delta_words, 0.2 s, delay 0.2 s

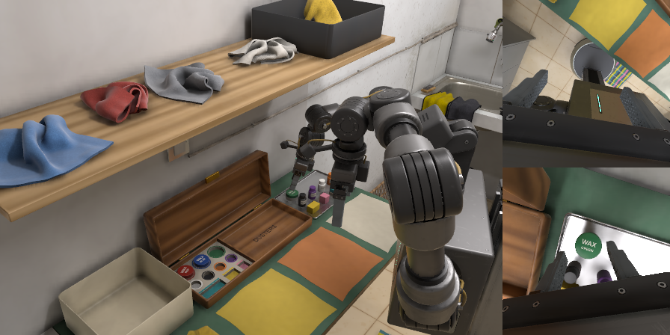R 164 982 1518, -26 97 6, 20 0 98, 60. L 200 605 843, 0 100 0, 32 0 95, 110. Base. Camera 1060, 0 52 86, 100 0 0

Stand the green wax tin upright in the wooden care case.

R left 1 down 24 L right 0 B500500500
